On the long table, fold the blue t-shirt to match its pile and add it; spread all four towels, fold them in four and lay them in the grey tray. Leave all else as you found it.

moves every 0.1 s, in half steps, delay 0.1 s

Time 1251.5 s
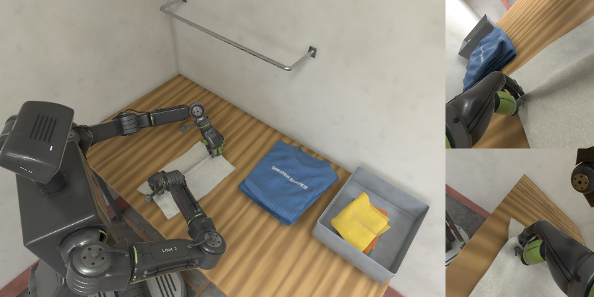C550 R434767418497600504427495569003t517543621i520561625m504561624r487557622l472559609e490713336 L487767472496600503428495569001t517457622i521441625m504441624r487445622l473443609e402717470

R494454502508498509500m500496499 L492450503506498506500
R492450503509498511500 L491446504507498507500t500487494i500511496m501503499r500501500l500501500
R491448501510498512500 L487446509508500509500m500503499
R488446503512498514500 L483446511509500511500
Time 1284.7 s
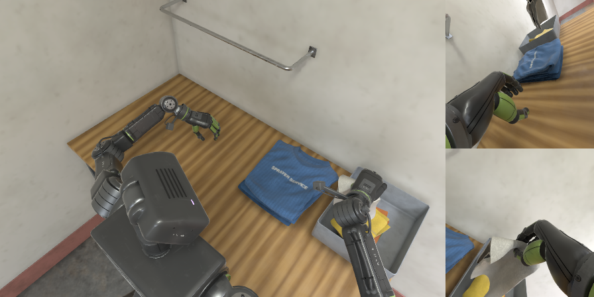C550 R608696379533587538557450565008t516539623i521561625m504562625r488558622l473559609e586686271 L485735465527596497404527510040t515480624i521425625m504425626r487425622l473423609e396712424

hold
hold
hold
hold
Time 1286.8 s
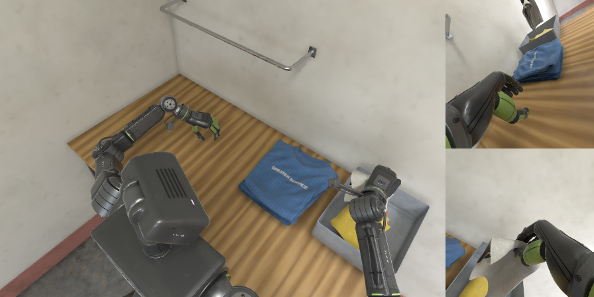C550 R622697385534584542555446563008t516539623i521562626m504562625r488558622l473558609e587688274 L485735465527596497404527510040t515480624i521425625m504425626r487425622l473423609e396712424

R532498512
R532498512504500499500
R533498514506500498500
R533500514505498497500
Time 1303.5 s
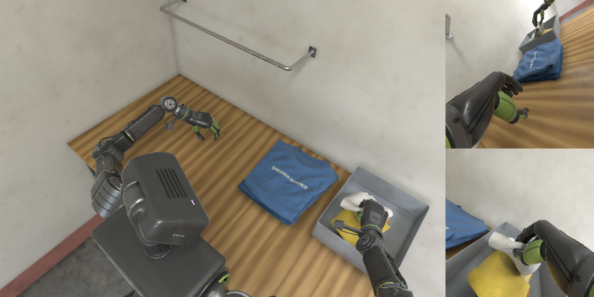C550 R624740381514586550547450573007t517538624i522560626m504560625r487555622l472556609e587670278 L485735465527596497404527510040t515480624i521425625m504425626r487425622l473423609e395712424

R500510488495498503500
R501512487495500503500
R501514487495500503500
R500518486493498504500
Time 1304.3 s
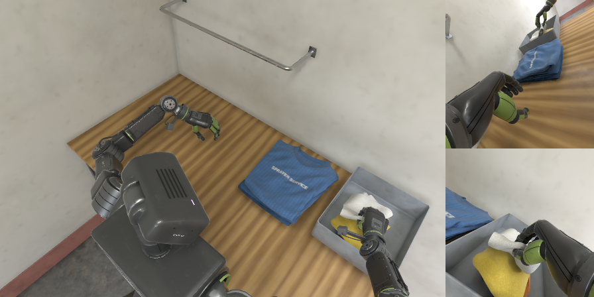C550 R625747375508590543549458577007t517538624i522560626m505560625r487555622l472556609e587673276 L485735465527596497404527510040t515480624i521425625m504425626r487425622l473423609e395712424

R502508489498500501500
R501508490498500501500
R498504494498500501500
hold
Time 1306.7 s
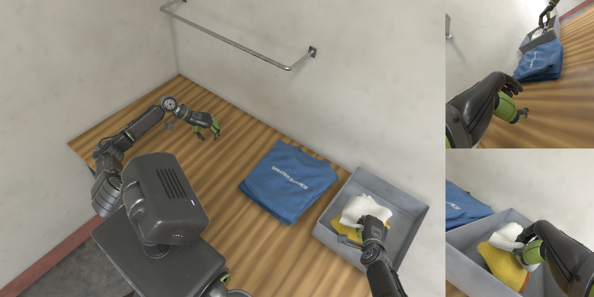C550 R624750371506591541548461579007t517537624i522559626m505560625r487555622l472556609e587675272 L485735465527596497404527510040t515480624i521425625m504425626r487425622l472423609e396712424

R496496498495498503500t499501499i499499499m500501500r500505500l500506500
R496498498495500503500t498493501i500504500m500504501r500508499l500507500
R497496499495500503500t498493500i500504500m500505500r500508499l500507500
R498498497495498503500t498491500i500506500m499506500r500507500l500508500
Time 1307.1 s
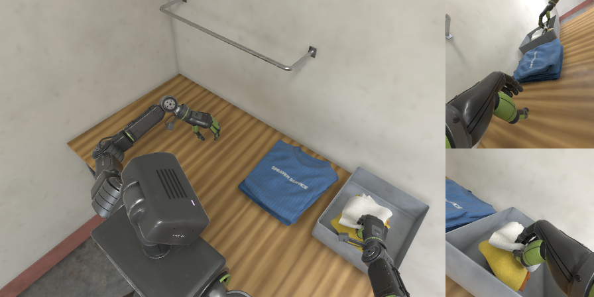C550 R623750370504593538548465581018t515530624i521563625m504564625r487563621l472564609e587673274 L485735465527596497404527510040t515480624i521425625m504425626r487425622l473423609e396712424

R498498497495498503500t499493500
R498496497495500503500t500495500i500505500m500504500r500505500l500506500
R499494498495498503500
R499496498493498504500t500497500i500504500m500504500r500505500l500505500
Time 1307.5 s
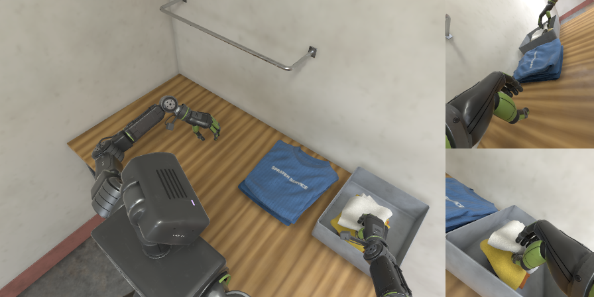C550 R623750370501594535548469582029t515525624i521568625m504568625r487568621l472570609e587671275 L485735465527596497404527510040t515480624i521425625m504425626r487425622l473423609e396712424

R498496497493498504500i500503500r500504500
R497492499493498504500t500495500i500505500m500506500r500506500l500506500
R498494497492498505500r500504500
R499492498491498504500t500495500i500505500m500505500r500505500l500505500
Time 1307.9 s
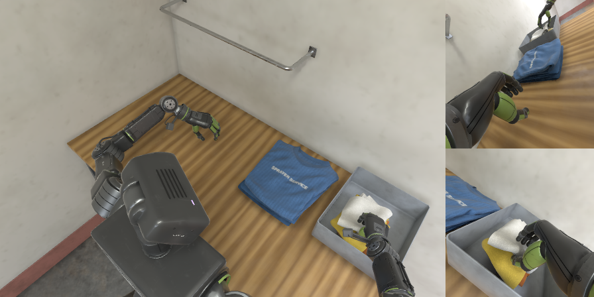C550 R623749369496596529548477585039t515520624i521574625m504574625r487575622l472577609e587669277 L485735465527596497404527510040t515480624i521425625m504425626r487425622l472423609e396712424

R498492497489498505500t500495500i500504500m500504500r500504500l500504500
R496490498489498505500t500495500i500505500m500505500r500505500l500505500
R496488498489496505500t501495500i500504500m500504500r500504500l500504500e500494507
R499482498491496504500t501496500i500504500m500504500r500504500l500504500e501502502
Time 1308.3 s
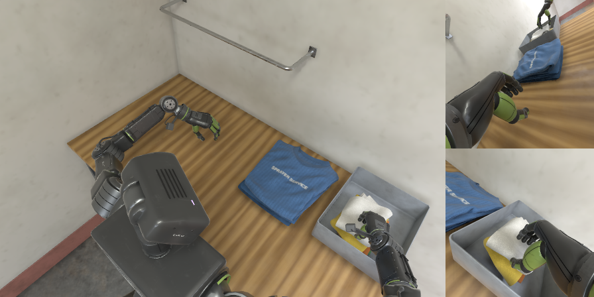C550 R622747369492598520546485587050t515514624i521579625m504580625r487580622l472582609e587665279 L485734465527596497404527510040t515480624i521425625m504425626r487425622l473423609e395712423

R499470496492498503500e499492498
R498456494t500498500i500502500m500502500r500502500l500502500e496484491
R497446492496498501500e496484486
R499446491e496490483
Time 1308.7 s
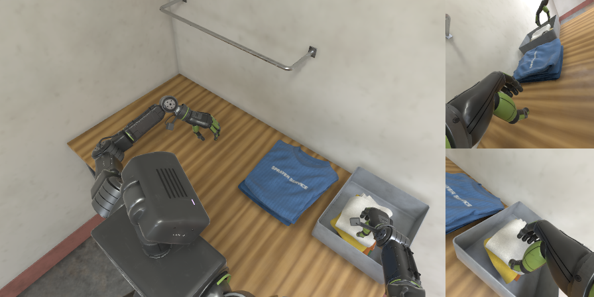C550 R622740368491598517546489588055t515512624i521581625m504582625r487582622l472585609e586663277 L485735465527596497404527510040t515480624i521425625m504425626r487425622l473423609e395712423

R501452490498498497500e496494479
R500464486499500496500t500501500i500499500m500499500r500499500l501499500e496500476
R502468482502500496500e495504470
R506472477504500495500m500500501l500498500e495510467
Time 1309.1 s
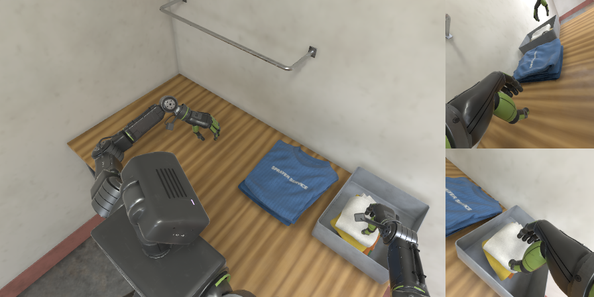C550 R623732366493598517545488588054t515512624i521581625m504581625r487582622l473584609e585662271 L485735465527596497404527510040t515480624i521425625m504425626r487425622l473423609e396712424

R507472474504500495500t500501500m500499500e496518464
R506476472502500496500m501500500r500499500e496518469
R507480471502500496500t500506500i500497500m500498500e496518472
R507482474502500496500t500501500i500499500m500500501r500499500l500499500e495518474
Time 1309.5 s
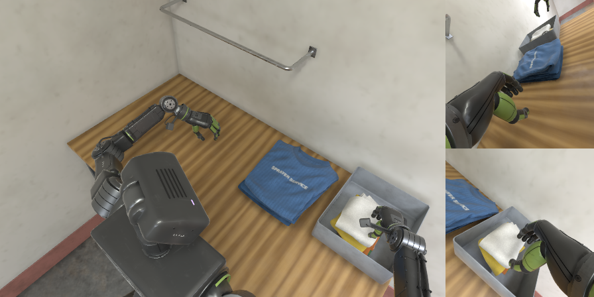C550 R625727360496598519545485588052t515514624i521580625m504581625r487581622l472583609e584666263 L485734465527596497404527510040t515480624i521425625m504425626r487425622l473423609e396712423

R509484473501500497500t500504500i500497500m500498500r500499500e494522473
R507486474501500497500t500498500i500501500m500499500e496520479
R505490482e496514483
Ri500501500e498506494
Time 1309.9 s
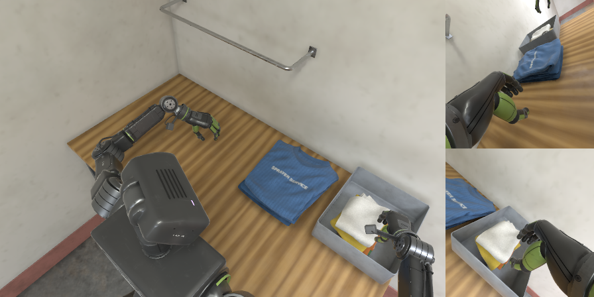C550 R627724355498598520545483588050t515515624i521580625m504579625r487580622l472582609e583670258 L485734465527596497404527510040t515480624i521425625m504425626r487425622l473423609e396712424

hold
hold
hold
hold
R496500512501502497500t500503500i500498500m500499500r500498500l500498500
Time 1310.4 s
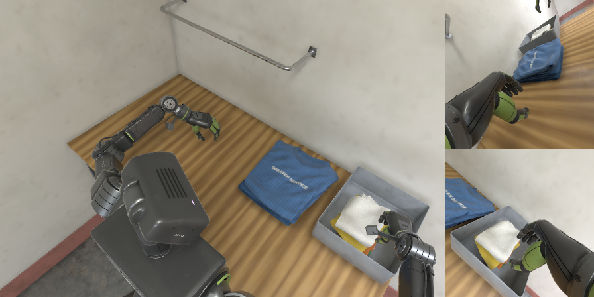C550 R627724355498598519545484588050t515514624i521579625m504579626r487580622l472582609e583670258 L485735465527596497404527510040t515480624i521425625m504425626r487425622l473423609e396712423

R496504527t500509499i500496499m500497499r500496500l500496500
R495506537502502499500t500504500i500498500m500498500
R496508538503504498500t501513498i500493499m500496499r500495500l500496500
R496510541502504496500t500500501i500500501m500500501
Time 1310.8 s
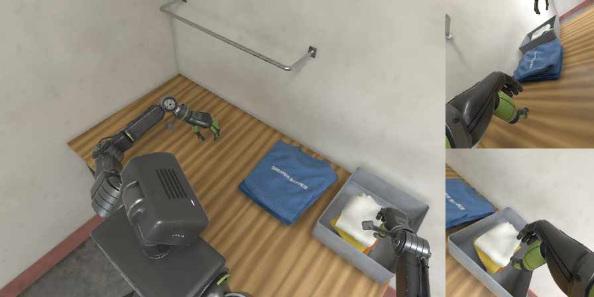C550 R626726363500598520546482587040t515521624i521576625m504577625r487576622l472578609e584669264 L485735465527596497404527510040t515480624i521425625m504425626r487425622l473423609e396712424

R496510545502504496500t500510498i500494499m500497499r500495500l500496500
R498514549502504496500t499499501i500497501m500496501r500496500l500496500
R500520550504504495500t499502500i500496500m500495500r500495500l500495500
R499522553504504495500t500500501i500497500m500496500r500495500l500495500
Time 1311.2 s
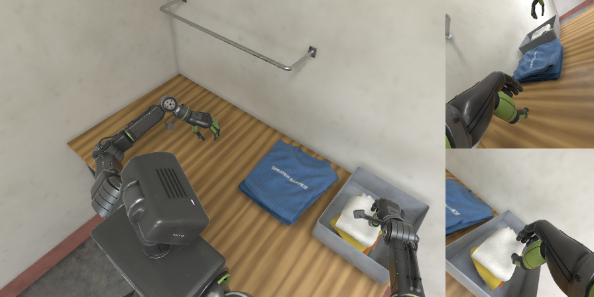C550 R627729372503598522548480585031t515526624i521571625m504573625r487571622l472573609e587668274 L485734465527596497404527510040t515480624i521425625m504425626r487425622l473423609e396712423

R501524552504506495500t500502501i500495500m500495500r500495500l500495500
R502526551504506495500t500503500m500495500r500496500l500496500
R502530547502504496500t500504500i500496500m500495500r500496500l501495500
R501530542502504496500t500504500i500495500m500495500r500497500
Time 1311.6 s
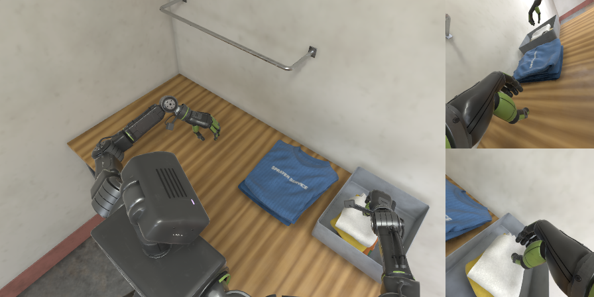C550 R627736385508597523550476583023t515528624i521566625m504567625r487565622l472567609e588669285 L485735465527596497404527510040t515480624i521425625m504425626r487425622l473423609e395712423

R502528537502504496500t500504500i500495500m500495500r500496500l500496500
R504526531502504496500t500503500i500496500m500495500
R504526528502504496500t500508498i500497499m500498499r500497500l500497500
R504524524502504496500t500503500i500498500m500497500
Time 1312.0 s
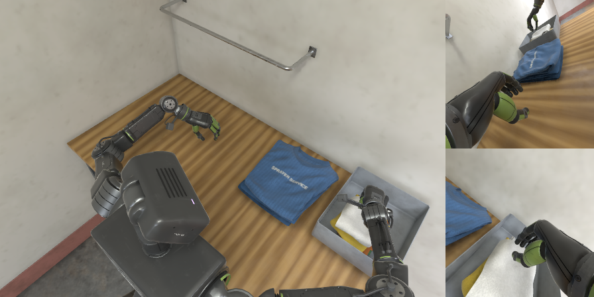C550 R628742392510596524552474581014t515532624i521561625m504562625r487561622l472563609e588674294 L485735465527596497404527510040t515480624i521425625m504425626r487425622l473423609e395712423

R503520519t501508498i500496499m500498499l500499500
R502512511t500498501i500499501m500498501
Rt500505498i500497499m500499499
Rt499496501i500501500m500500501
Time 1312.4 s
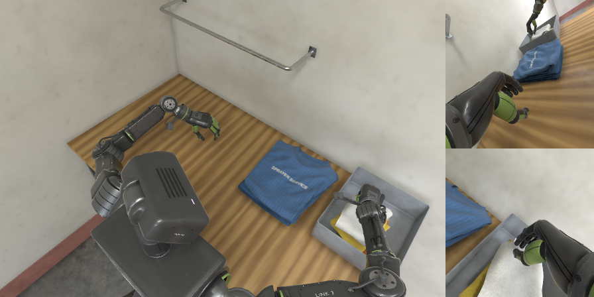C550 R629746396512596525552473581007t515537624i521558625m504559625r487560622l472562609e587677297 L485735465527596497404527510040t515480624i521425625m504425626r487425622l473423609e395712423

Ri500501500
hold
R499502498
R499506498
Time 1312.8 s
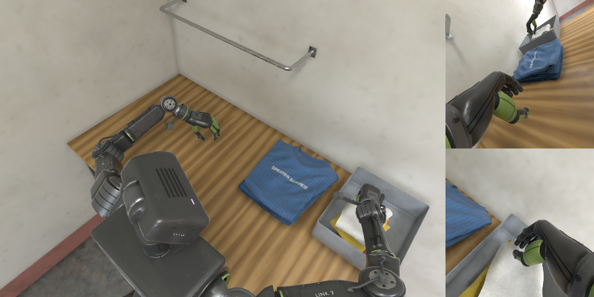C550 R629746396512596525553473581010t515535624i521559625m504560626r487560622l472562609e587677297 L485735465527596497404527510040t515480624i521425625m504425626r487425622l472423609e395712423

R499508498
R501508497
R499508498
R499510498502500499500
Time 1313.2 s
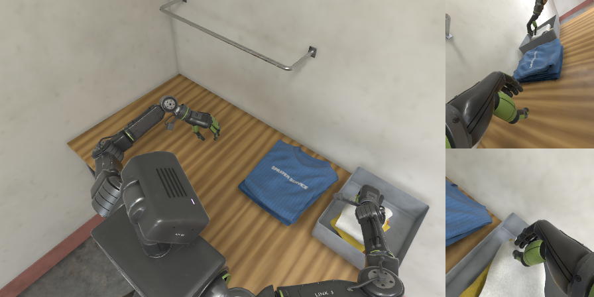C550 R630748396512596525553473581010t515534624i521559625m504560626r487560622l472562609e587678298 L485735465527596497404527510040t515480624i521425625m504425626r487425622l473423609e395712423

R499510498
R498510497
R497508499
R499510498
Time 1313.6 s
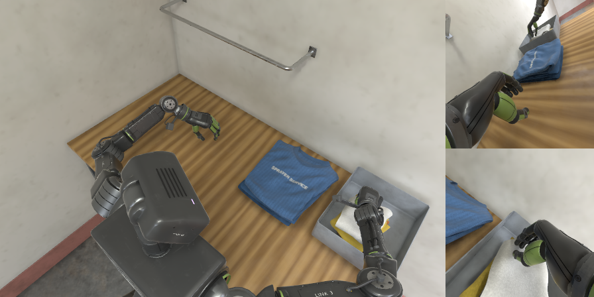C550 R629751396513596525553472580010t515534624i521559625m504560626r487560622l472562609e587681298 L485735465527596497404527510040t515480624i521425625m504425626r487425622l473423609e395712423

R499510498
R499510498
R499510498500502500500
R499510498
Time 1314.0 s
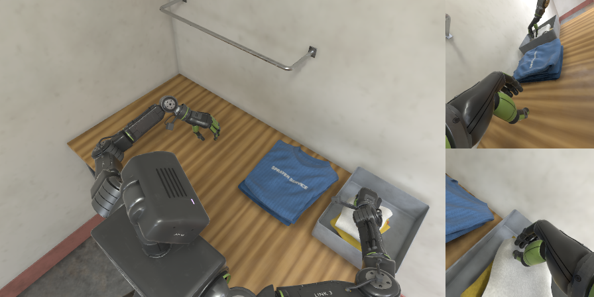C550 R630753396513596525553472580010t515534624i521559625m504560626r487560622l472562609e587683299 L485735465527596497404527510040t515480624i521425625m504425626r487425622l473423609e395712423

R499510498
R499508498
R499506498
R499504496m500500499
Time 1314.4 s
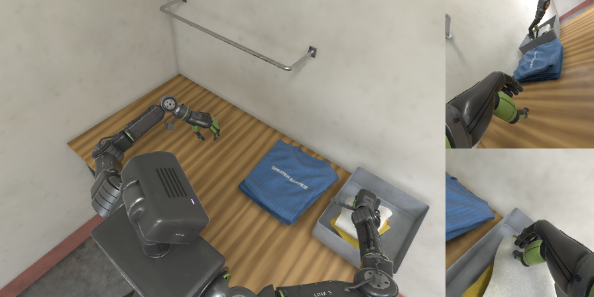C550 R629755396513596525553472580010t515535624i521559625m504560626r487560622l472562609e587684299 L485735465527596497404527510040t515480624i521425625m504425626r487425622l473423609e395712423

R499502496
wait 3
Rm499500500
Rt501499501m499500501
hold
hold
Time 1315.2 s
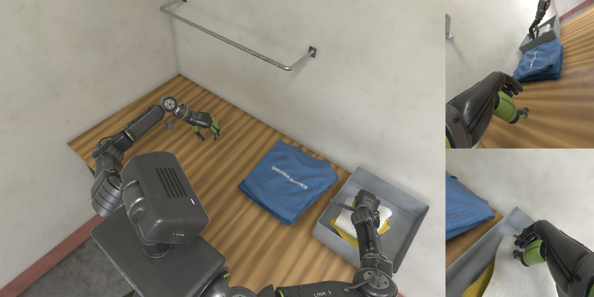C550 R630756396513596525553472580010t516535624i521559625m504559626r487560622l472562609e587684299 L485735465527596497404527510040t515480624i521425625m504425626r487425622l473423609e395712423

Rt500498500
hold
Rm501500500
R499500498
R502500499t499498501
R504500499
R507498500
R507500500
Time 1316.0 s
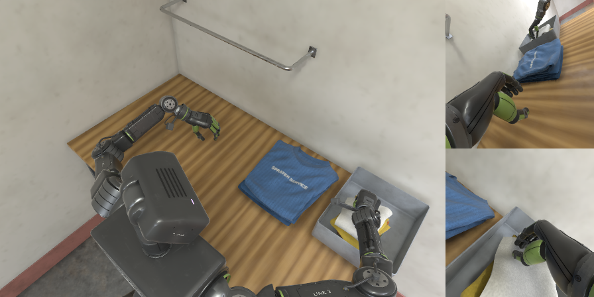C550 R631756396513596525553472580010t515534625i521559625m504559625r487560622l472562609e587684300 L485735465527596497404527510040t515480624i521425625m504425626r487425622l473423609e395712423

R510500501t499499500
R510500501
R511498502
R513500501500498500500
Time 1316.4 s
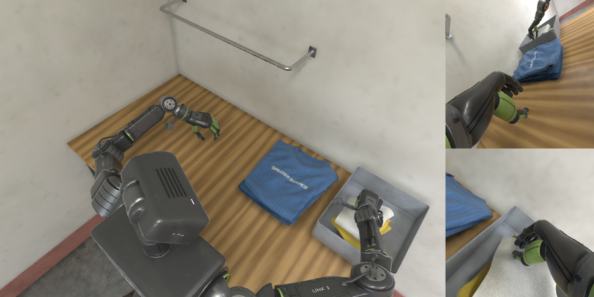C550 R633756397513596525553472580011t515533625i521559625m504559625r487560622l472562609e586683303 L485735465527596497404527510040t515480624i521425625m504425626r487425622l473423609e395712423

R514500503t499500499e495494525
R514498503m499501499
R511500502
R511498502t498500500m499501500
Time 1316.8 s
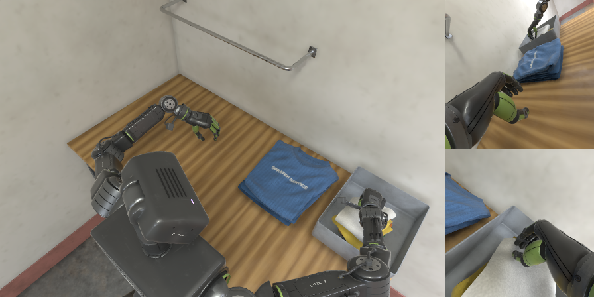C550 R636756398512596525552472581011t515533624i521559625m504559624r487560622l472562609e585683307 L485735465527596497404527510040t515480624i521425625m504425626r487425622l473423609e395712423

R511500502t499501500r500495500l500495500
R510500501t500506498i500498499m501499500
R509500499t501510497i500495498m501498499
R507500500
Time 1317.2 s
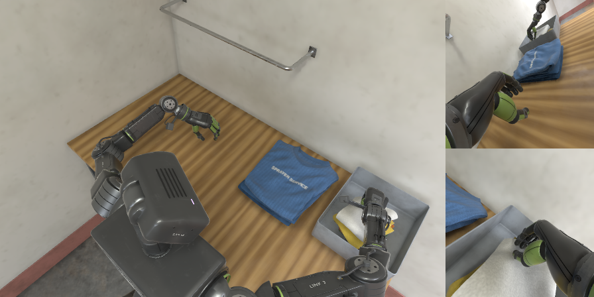C550 R639757399512596525552472581005t515538623i521557624m504558624r487555622l472557609e585686307 L485735465527596497404527510040t515480624i521425625m504425626r487425622l473423609e395712423

R507498500t501507498
R504498499t500503499m500499500
R502498499
Rt500500501
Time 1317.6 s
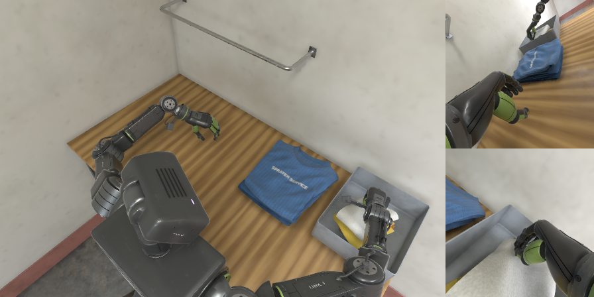C550 R640757399512596525552472581000t516543621i521555623m504557624r488554621l472557609e585688308 L485735465527596497404527510040t515480624i521425625m504425626r487425622l473423609e395712423

Rt500499501i500500501l500499500
Rt500498501m500500501r500499500
Rt500497501i500500501
Rr500499500l500499500
Rt499497501r500499500l500498500
R498494497i500501500l500499500
R499482498t499496501i500502500m500502500r500502500l500502500
